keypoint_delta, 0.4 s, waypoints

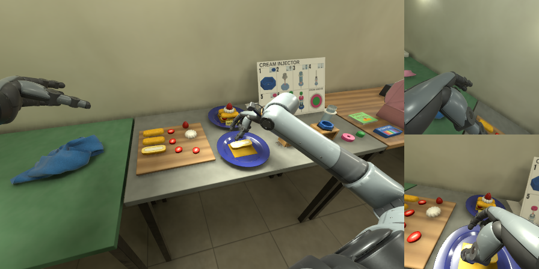R 139 418 525, -45 89 -8, -5 6 100, 28, tips 16 15 124, 26 77 125, 6 44 75, -13 40 67. L -309 171 351, 45 52 73, 83 5 -55, 96, tips 17 13 122, 29 -106 123, 6 -107 125, -18 -107 121. Base. Head -23 39. Camera 502, 0 63 78, 100 0 0

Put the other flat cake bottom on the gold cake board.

R347477484497500499499499508t500500500i500500500m500500500r500500500 L500500500 B500500500
